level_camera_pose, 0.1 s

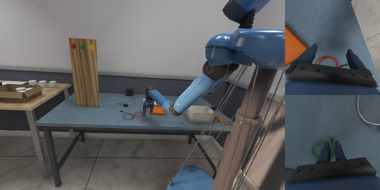R 692 572 1556, 0 100 0, -85 0 -53, 19. L 90 569 1094, 0 100 0, -66 0 -76, 94. Base. Camera 1412, 2 34 94, 100 -7 0
R673643639500600500415500447019 L522642523500600500434500424094 B500500500

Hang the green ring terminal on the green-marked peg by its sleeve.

R673644639500600500415500447019
